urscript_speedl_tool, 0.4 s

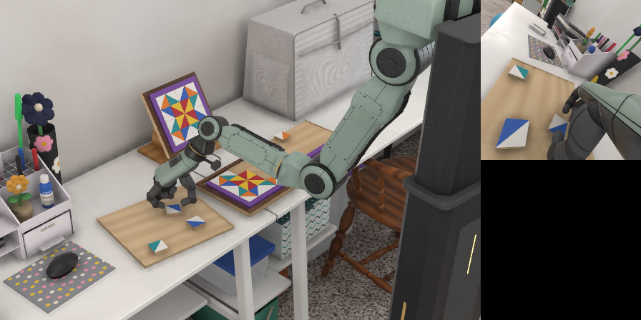R -179 1252 1774, 0 100 0, -98 0 -20, 26, tips 22 25 128, 22 87 130, 8 52 90, -13 48 80. Base. Camera 1283, 0 53 85, 100 -1 0

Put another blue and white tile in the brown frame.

speedl(in_tool([0.000, 0.000, 0.025, 0.00, 0.00, 0.00]), a=5)
rq_move(198)
set_thumb([0.000, 0.000, 0.000])
set_index([0.000, 0.000, 0.000])
set_middle([0.000, 0.000, 0.000])
set_ring([0.000, 0.000, 0.000])
set_base([0.000, 0.000, 0.000])
